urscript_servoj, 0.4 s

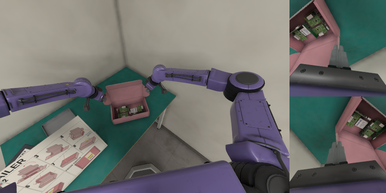R joints 98 35 69 87 -70 -62 25, 607 -115 980, 27 24 -93, -69 72 -2, 2. L joints 116 42 45 101 -71 -49 35, 575 189 980, 32 -17 -93, 52 85 2, 2. Torso joints 826. Base. Head -9 52. Camera 123 -12 1535, 61 -10 -78, -16 -99 0
servoj([1.7017, 0.6170, 1.2056, 1.5258, -1.2211, -1.0870, 0.4291]) # right
rq_move(250) # right
servoj([2.0309, 0.7311, 0.7916, 1.7589, -1.2416, -0.8548, 0.6050]) # left
rq_move(250) # left
set_torso([0.826])
set_base([0.000, 0.000, 0.0000])
set_head([-0.1603, 0.9024])

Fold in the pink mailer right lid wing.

servoj([1.7961, 0.5605, 1.0542, 1.7407, -1.6214, -1.0393, 1.3396]) # right
rq_move(255) # right
servoj([2.1165, 0.5482, 0.6718, 1.9148, -1.6329, -0.8676, 1.6180]) # left
rq_move(255) # left
